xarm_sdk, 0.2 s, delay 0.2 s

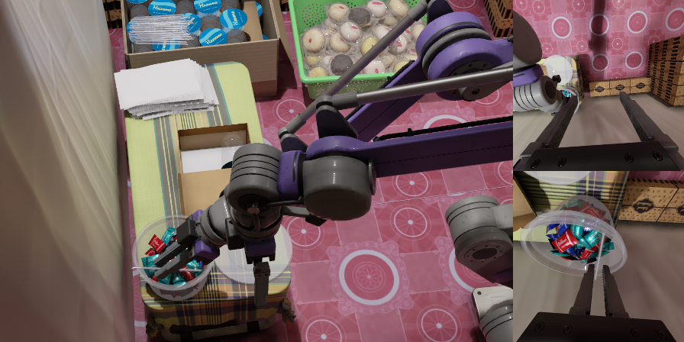R 732 -137 322, 65 -3 -76, 5 100 0, 15. L 590 10 539, 0 0 -100, 0 100 0, 80. Camera 692 571 1619, -10 -56 -82, -99 16 1
right.set_servo_cartesian([732.4, -136.6, 321.7, 179.7, 40.4, 177.0])
right.set_gripper_position(157)
left.set_servo_cartesian([590.3, 9.9, 539.3, 180.0, 0.0, 180.0])
left.set_gripper_position(850)

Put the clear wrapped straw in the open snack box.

right.set_servo_cartesian([732.4, -137.3, 321.1, 180.0, 39.9, 177.2])
right.set_gripper_position(71)
left.set_servo_cartesian([590.4, 9.9, 539.2, 180.0, 0.0, 180.0])
